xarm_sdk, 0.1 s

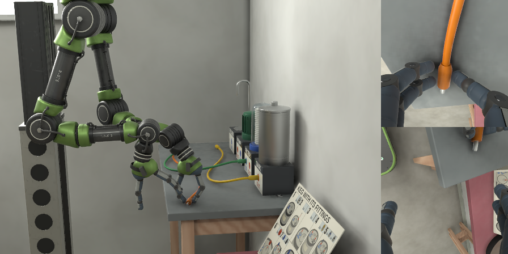R 298 -233 920, 41 -1 -91, 91 -10 41, 126, tips 0 -75 146, 12 74 147, -12 74 147. L 406 -144 879, -5 -17 -98, 97 -26 0, 21, tips 0 18 146, 12 -22 147, -12 -18 147. Base. Camera 278 -1913 1519, 8 98 -21, 100 -8 -2
right.set_servo_cartesian([297.9, -233.2, 920.3, 155.7, -1.8, 84.3])
right.set_gripper_position(850)
right.move_thumb(0.0, -74.9, 145.6)
right.move_index(11.5, 73.7, 146.7)
right.move_middle(-11.5, 73.7, 146.7)
left.set_servo_cartesian([406.2, -144.4, 879.4, -179.7, 10.1, 75.1])
left.set_gripper_position(142)
left.move_thumb(0.0, 18.0, 146.0)
left.move_index(11.5, -21.8, 146.9)
left.move_middle(-11.5, -18.4, 146.7)
base.move(0.0, 0.0, 0.0)

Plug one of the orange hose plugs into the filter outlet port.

right.set_servo_cartesian([298.3, -233.4, 920.2, 155.8, -1.8, 84.3])
right.move_index(11.5, 73.6, 146.8)
right.move_middle(-11.5, 73.6, 146.8)
left.set_servo_cartesian([406.7, -144.6, 877.4, -180.0, 10.2, 75.1])
left.set_gripper_position(72)
left.move_thumb(0.0, 12.0, 146.0)
left.move_index(11.5, -16.3, 146.9)
left.move_middle(-11.5, -13.3, 146.7)
base.move(0.1, 0.0, 0.0)
